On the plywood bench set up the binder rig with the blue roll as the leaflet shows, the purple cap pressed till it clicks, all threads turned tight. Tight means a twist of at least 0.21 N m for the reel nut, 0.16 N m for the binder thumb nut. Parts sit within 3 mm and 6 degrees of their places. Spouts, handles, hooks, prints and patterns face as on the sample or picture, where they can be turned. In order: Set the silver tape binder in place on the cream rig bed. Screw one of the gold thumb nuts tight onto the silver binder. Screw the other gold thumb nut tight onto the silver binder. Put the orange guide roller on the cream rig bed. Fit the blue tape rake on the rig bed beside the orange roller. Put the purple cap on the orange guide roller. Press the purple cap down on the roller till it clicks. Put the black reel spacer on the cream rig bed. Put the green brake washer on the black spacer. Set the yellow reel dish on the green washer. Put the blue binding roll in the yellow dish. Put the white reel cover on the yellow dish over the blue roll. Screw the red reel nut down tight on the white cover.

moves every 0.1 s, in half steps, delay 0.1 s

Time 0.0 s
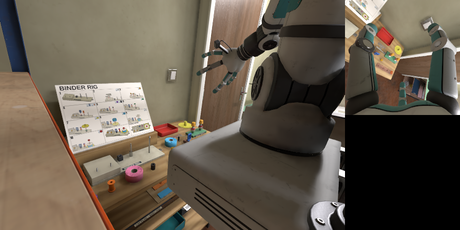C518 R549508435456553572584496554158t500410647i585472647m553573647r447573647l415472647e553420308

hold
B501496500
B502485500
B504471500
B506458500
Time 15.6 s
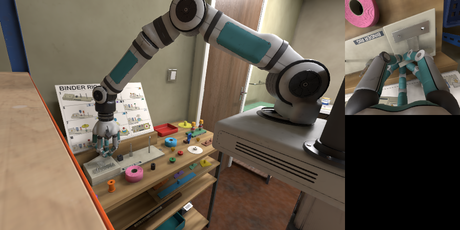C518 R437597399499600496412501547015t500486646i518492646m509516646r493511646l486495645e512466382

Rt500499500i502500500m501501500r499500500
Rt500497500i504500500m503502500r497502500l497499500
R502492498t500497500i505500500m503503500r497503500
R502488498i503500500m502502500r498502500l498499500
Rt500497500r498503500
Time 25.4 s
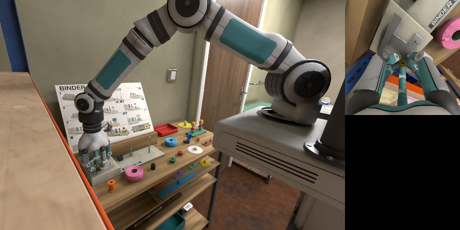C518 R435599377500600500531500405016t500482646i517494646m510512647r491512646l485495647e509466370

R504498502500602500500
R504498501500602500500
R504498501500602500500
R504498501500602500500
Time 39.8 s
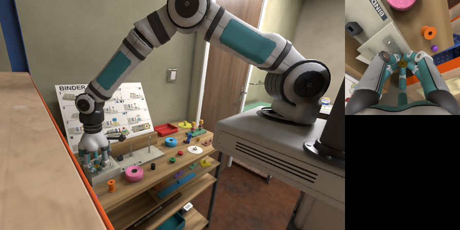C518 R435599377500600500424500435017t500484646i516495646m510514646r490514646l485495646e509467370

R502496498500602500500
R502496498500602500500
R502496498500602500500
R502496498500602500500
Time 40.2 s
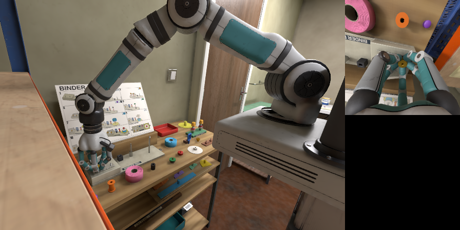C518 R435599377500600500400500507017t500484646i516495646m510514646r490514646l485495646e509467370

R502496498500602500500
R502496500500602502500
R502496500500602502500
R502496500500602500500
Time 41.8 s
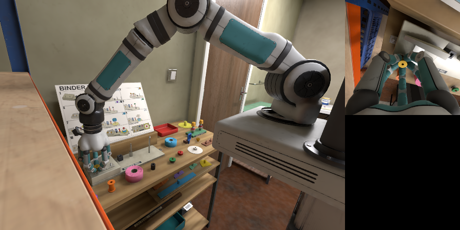C518 R435599377500600500599500514017t500484646i516495646m510514646r490514646l485495646e509467370

hold
R504496501500498500500t500511494i487505492m491485490r508487492l515507491
R504496501500494500500t500505498i494502497m496493496r504494497l507503496
R504496501500490500500t500499500i500501500m500500501r500501500l500501500
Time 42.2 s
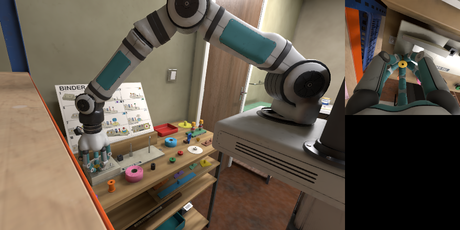C518 R435599377500600500599500512017t500484646i516495646m510514646r489514646l485495646e509467370

R504496501500486500500i501500500m500501500l499500500
R502498500500470500500m501500500r500501500
R502498500500448500500t500500499i501500499m501500499r500501499l500500499
R502498498500424500500t500499499i502500499m502501499r499501499l499500499
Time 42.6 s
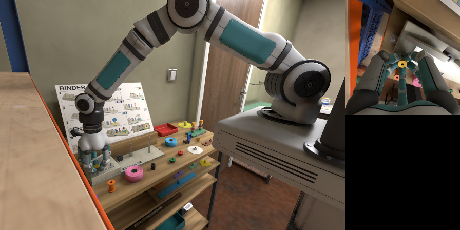C518 R435599377500600500595500530021t500482647i518495646m510516647r488515646l483493647e509467370

R502498498500406500500t500497499m502502499r499502499l498500499
R504498501500398500500
R504498501500398502500t500499500i500500501m501501500
R502498500500398502500t500499501i500499501r500500501l498500501
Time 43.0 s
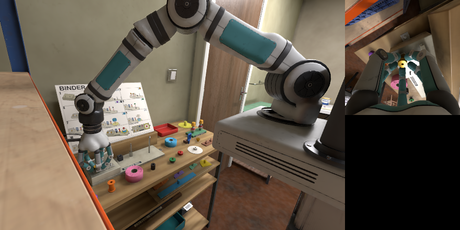C518 R435599377500600500552500585026t500480646i520495645m512517646r488517645l481493646e509467370

R502496500500398500500i500499501r500500501
R502496500500398500500i501499501
R502498500500396500500
R502498500500396500500
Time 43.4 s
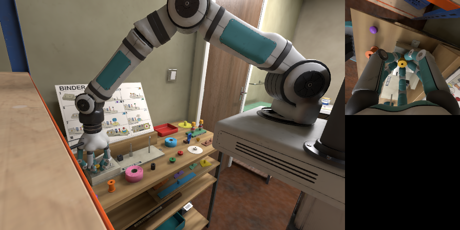C518 R435599377500600500477500597027t500479647i520494646m512517646r487517646l480493647e509467370

R504498499500398500500
R504498499500398500500
R502496500500398500500
R502496500500398500500
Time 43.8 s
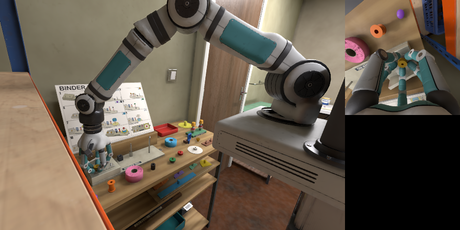C518 R435599377500600500415500553027t500479647i520494647m513517646r487517646l480493647e509467370

R502498500500398500500
R502498500500398500500
R504498501500396500500
R504498501500396500500
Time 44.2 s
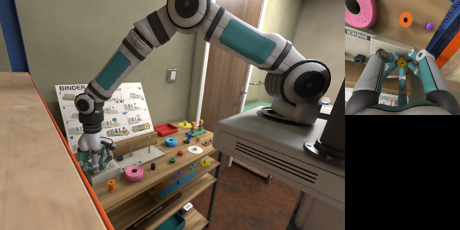C518 R435599377500600500402500478027t500479647i520494647m513517646r487517646l480493647e509467370

R502498500500398500500
R502498498500398500500
R502498498500398500500
R504496501500398500500
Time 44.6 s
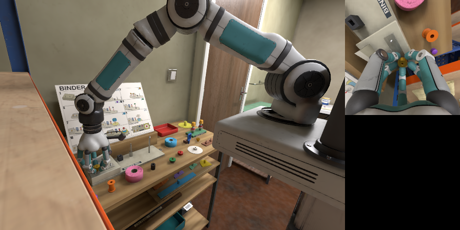C518 R435599377500600500446500416027t500479647i520494647m513517646r487517646l480493647e509467370

R504496501500398502500
R502498500500398502500
R502498500500398500500
R502498500500396500500
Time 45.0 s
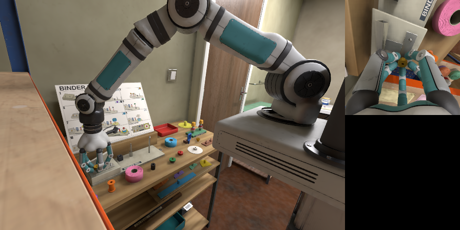C518 R435599377500600500521500402027t500479647i520494647m513517646r487517646l480493647e509467370

R502498498500396500500
R504498499500398500500t500501500i499500500l501500500
R504496501500412500500t500504500i496501500m498498501r502497500l505502500
R502496500500430502500t500505500i495502500m498497501r503497500
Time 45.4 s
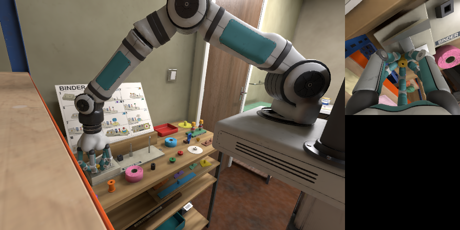C518 R435599377501600500583500445026t500479647i520494647m513517646r487517646l480493647e509467370

R502498500500456502500t500505500i495502500m497496500r503496500l506502500
R504498501500482500500t500505500i499500500m497495500r503496500l506502500
Rt500502499i496500498m498497498r502498499l504501498
Rt500507496i489503494m494491494r507492494l511504493
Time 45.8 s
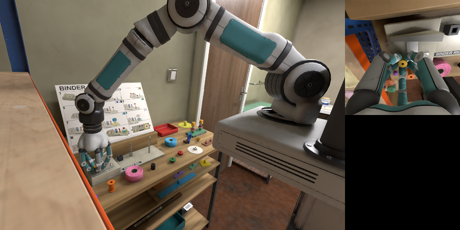C518 R435599377500600500595500469020t500483648i518495648m511515648r489515648l484495648e509467370

R504500501500502500500t500512493i482505490m490486490r510487490l517506489
R502498500500518500500t500510494i486504492m493489492r508490492l514505491
R502496500500540500500t500509495m493490493r508491493l513505492
R504496501500566500500
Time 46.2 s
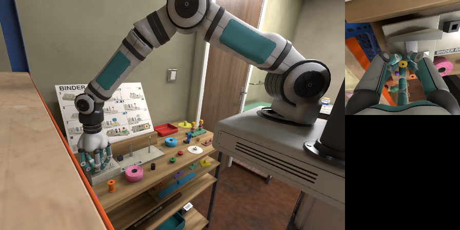C518 R435599377500600500592500460018t500484646i517495647m511514646r490513646l485495647e509467370

R504496501500588500500i486503492m492489493
R504496501500598500500t500510494i485504491m491488492r509489492l515505491
R504496499500600500500t500511494i483505490m490487491r510487491l517505490
R504496499500600500500t500512493i482505489m489486490r511486490l518505489
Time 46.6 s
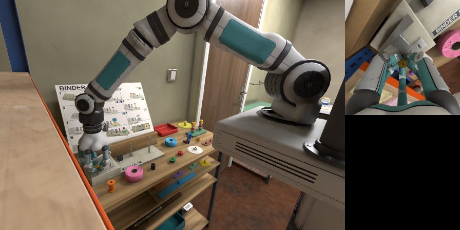C518 R435599377500600500548500412018t500484646i516495646m511514646r490514646l485495647e509467370

R504496499500600500500
R502496498500600500500
R502496498500600500500
R502496498500586500500
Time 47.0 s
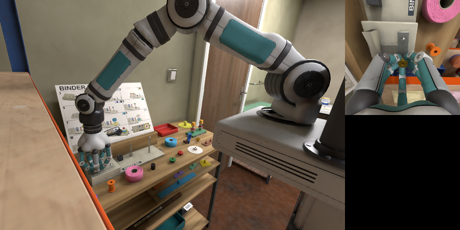C518 R435599377500600500474500404017t500484646i516495646m511514646r490513646l485495647e509467370

R502496498500568500500
R502496498500542500500
R502496498500516500500
hold
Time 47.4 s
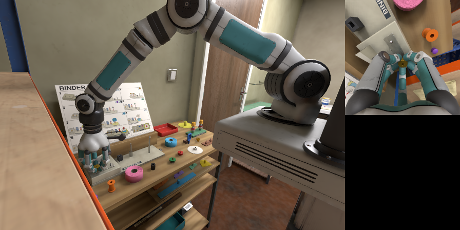C518 R435600377500600500436500423017t500484646i516495646m511513646r490514646l485496647e509467370

Rm488487491l518504489
hold
R502496498500516500500
R502496498500540500500
R502496498500566502500t500513493i482507490m487488490r510487491l519504489
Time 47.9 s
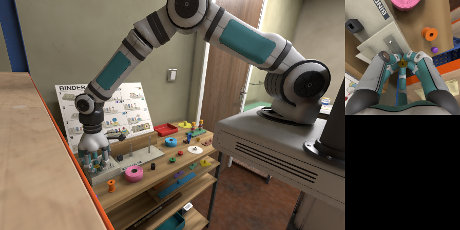C518 R435599377501600500432500427017t500484646i516495646m511513646r490514646l485495647e509467370

R502496498500586502500
R502496498500596500500
R502496498500600500500
R500496498500602500500
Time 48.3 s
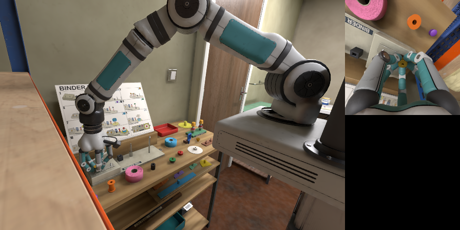C518 R435599377500600500402500479017t500484646i516496647m510514646r489513646l485495647e509467370

R500496498500602502500i482505489m489487490r511487490l519505488
R500496500500600502500
R500496500500600500500
R500496500500588500500
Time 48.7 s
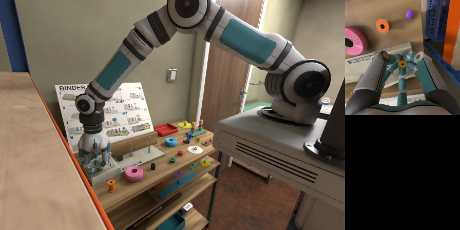C518 R435600377500600500415500552017t500484646i516495647m510514646r490514646l485495647e509467370

R500496500500568502500
R502496500500542502500i484509489m485490490r508485490l520500488
Ri485511490r506484491l521498488
R500496500500504500500
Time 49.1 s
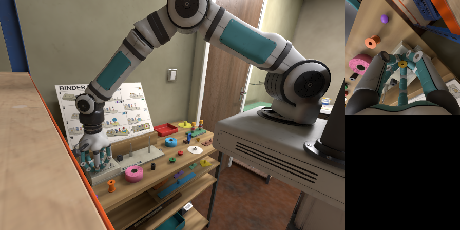C518 R435600377500600500452500588017t500484646i514492646m513512646r493515646l484498646e509467370

Ri485512490m483491491r505483491l521496489
hold
R502496500500514500500
R502496500500536500500i486512490m484491490l522497488
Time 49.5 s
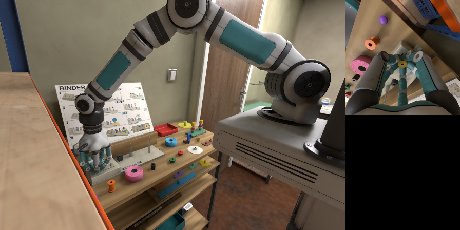C518 R435600377500600500453500588017t500484646i515493646m511513646r491514646l484497647e509467370

R502496500502560502500
R502496500502578502500
R502496500500586500500i486513490m484491490r506483490l522496488
R502496500500588500500
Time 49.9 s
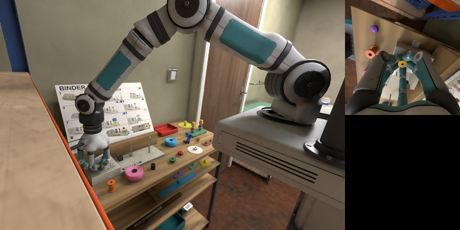C518 R435600377500600500492500600017t500484646i515493646m511513646r491514646l484497647e509467370

R502496500500578500500i486515489r503482490l522495487
R502496500500562500500i487515490r502480490l520503488
R502496502500540502500
Ri488516490m485489490r501479490l519504488
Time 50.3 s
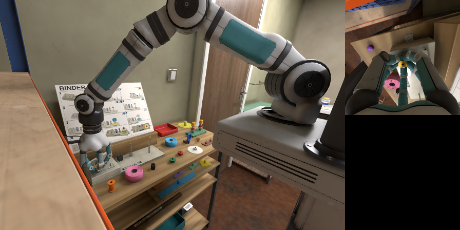C518 R435600377501600500547500588018t500484646i514492646m510514646r493516646l486492646e509467370

hold
R502496502500502500500i488517490r500478489
Rt500511494i487512491m488489491r503481490l518502490
R504496501500496500500t500505498i494505497m494495497r502492497l508501496
R502496500500488500500t500499500i500501500m499500500r500500501l500499500
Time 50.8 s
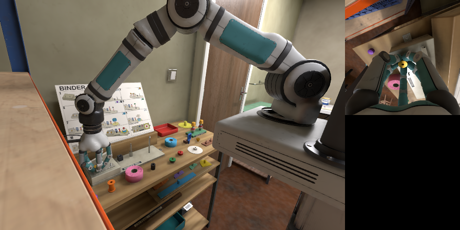C518 R435600377500600500552500585018t500484646i514492646m511514646r493516646l486493646e509467370

R502496502500488500500i501501500m500501500r499500500l499500500
Rr499500500
R504496501t500500499i501501499m500501499r499500499l500500499
Rt500499499i502500499m501502499r499501499l499500499
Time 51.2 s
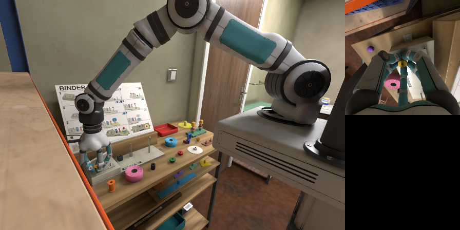C518 R435599377500600500546500589021t500482647i516491647m511515647r492517647l483492647e509467370

Rt500495499i506499499m503505500r496504499l495499499
Rt500494500i507500500r495503500l494499499
Ri505501500m502503500l495500500
Rt500498501i503502501m500501500r497500501
hold
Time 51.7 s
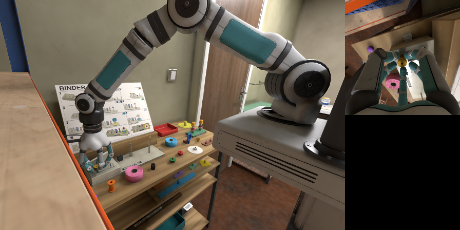C518 R435599377500600500547500589031t500476646i522491646m514519646r488520646l478492646e509467370

Rl500501500
Rr500499500
R502484500
R504466501m501500500r499500500
R521454511500490500500l499500500
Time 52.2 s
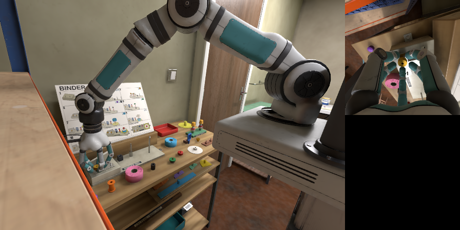C518 R435598377500600500547500589032t500476647i523493647m514519646r486519647l477493646e510466370

R547450528500476500500
R571464545500466500500m500501500
R586484555500458500500
R594498556500454500500
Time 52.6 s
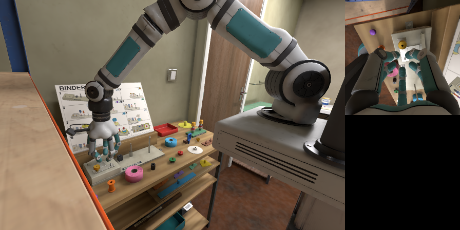C518 R443589383500600500532500595033t500476647i523493647m514519646r485520647l477493646e517455373

R596500556500452500500
R595498558500452500500
R593498560500452500500
R593500560502452498500
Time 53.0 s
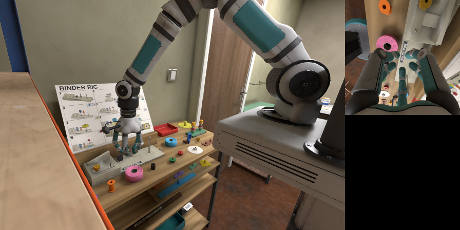C518 R464589396499600500496500600033t500476647i523493647m514520646r485520647l476493646e526446379

R593500560502454498500
R591498562500454500500
R591498564500452500500
R588500566500452498500
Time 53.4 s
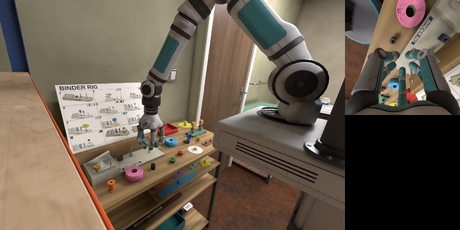C518 R484589410499600500462500592033t500476647i523493647m514520646r485520647l476493646e534441387

R586500567500452498500
R586500569502452500500
R586500571502452500500
R584500573502452498500
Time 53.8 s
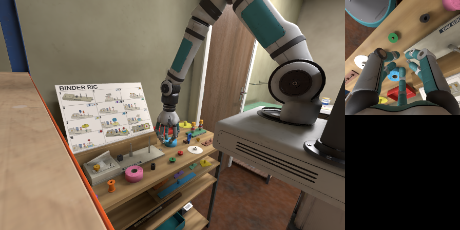C518 R503590425499600500431500572033t500476647i523493647m514520646r485520647l476493646e543438395

R581498575500452498500
R579498576500452498500
R579500578502454500500
R577500578502454500500
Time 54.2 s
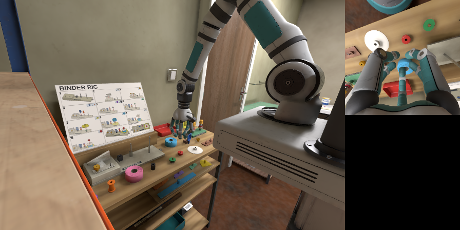C518 R520590441500600499410500543033t500476647i523493647m514520646r485520647l476493646e552438404

R575500580500452498500
R574500582500452498500
R577502580502452500500
R570514571502456500500
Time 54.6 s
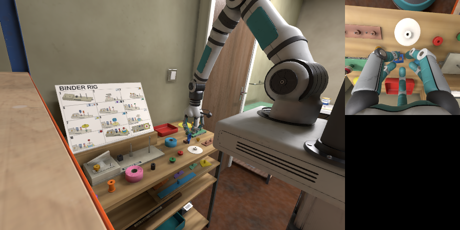C518 R537590459500600499400500509033t500476647i523493647m514520646r485520647l476493646e561440413

R557536558502462498500
R536546537502476498500
R514544516502488498500
R504528502
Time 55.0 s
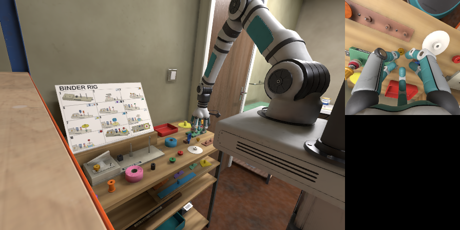C518 R549597472500600500402500482033t500476647i523493647m514520646r485520647l476493646e566447423

R500510498500500500500
hold
hold
R500508498
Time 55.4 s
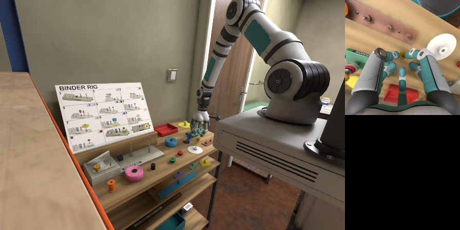C518 R549601473500600500402500480033t500476647i523493647m514520646r485520647l476493646e566449426

R500520498
R500528498
R500530498t500503500i498501500m499499500r502498500l501500500
R500526498t500506500i495502500m498496500r503496500l504501500
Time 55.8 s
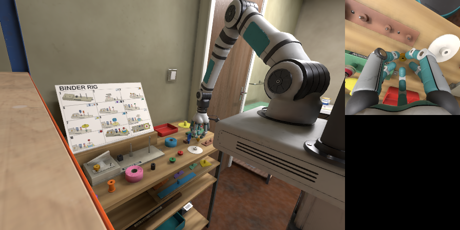C518 R549605473500600500402500480033t500476647i523493647m514520646r485520647l476493646e565452428

R500522498r503496500
R500512498t500506500i495501500m497496500r504496500l504501500
Rt500506500i495501500m497496500r504495500l504501500
Rt500506500i495501500m497496500l504501500
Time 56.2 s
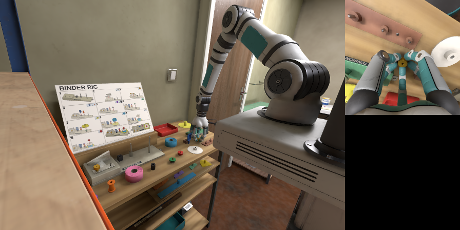C518 R549610473500600500402500480023t500482647i518494647m512517647r488516647l480494646e564456430

Rt500501499i499500499m498498500r500499499l504501500
Rm500500499l505501500
Rt500502498i497501499m499498499r502497498l501500500
R502496498t500509497i490503496m495492496r507491496l506502497
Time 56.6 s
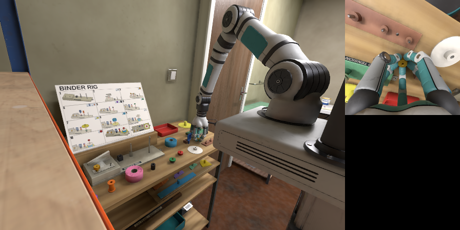C518 R549610473500600500402500480021t500483648i517494647m511516647r489516648l483494647e564456430

R502480498t500514494i483505492m490486492r511485492l512504492
R500458498500498500500t500517492i480507488m488483489r513482488l517506489
R493432491500490500500m488483488r513482487
R484416480500482500500
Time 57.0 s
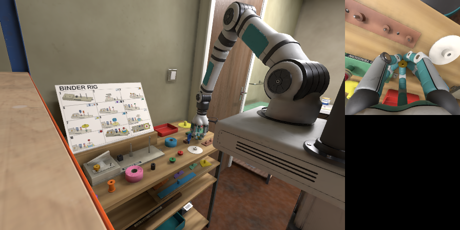C518 R549606473500600500402500479018t500485647i515495647m510515647r489515648l485495646e565453428

R465424457500474500500
R445444437500470500500
R433470425500466500500
R427490420500466500500
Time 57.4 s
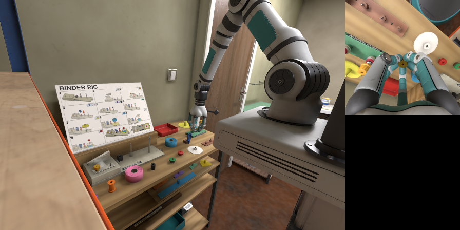C518 R541590464500600500407500462018t500486648i515495647m510515647r490515648l485495646e563441415

R428498418498466500500
R428498418498466502500
R427498420500466502500m490482488l515507490
R425498422500466502500
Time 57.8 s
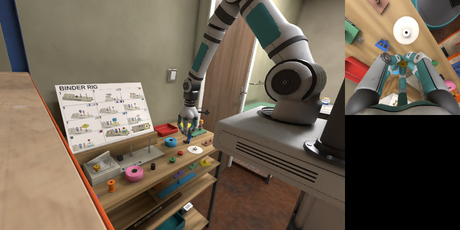C518 R525589446501600500421500439018t500486648i515495647m510515647r490515648l485495646e555437406

R423500424498466502500
R421498425498466500500
R418498429500466500500
R418498431500466502500
